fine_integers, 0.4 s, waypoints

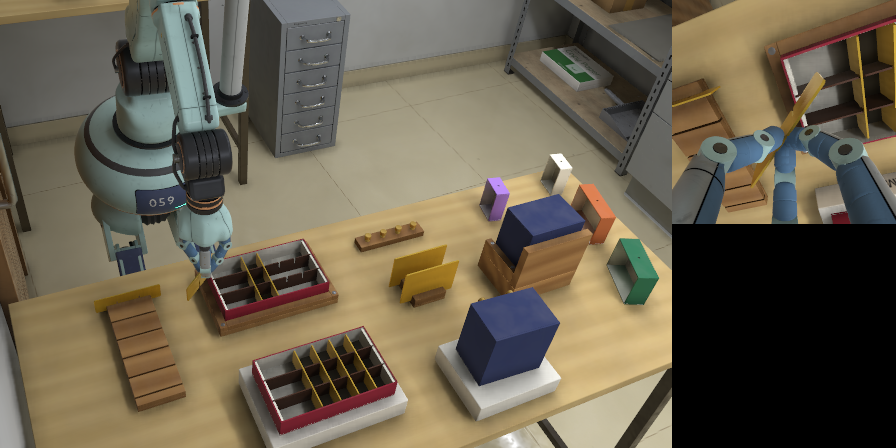R 450 -46 103, 0 -2 -100, 76 65 -1, 0, tips 0 -8 147, 6 4 146, -6 5 146. Camera 1320 -321 1067, -63 38 -68, 44 89 10
44968,-4581,10346,13132,28430,-263,0,0,-828,14662,607,431,14601,-593,450,14552

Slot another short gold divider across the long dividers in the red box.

45836,6153,10346,4408,31022,-423,0,0,518,13915,-704,-650,13602,652,-597,13653
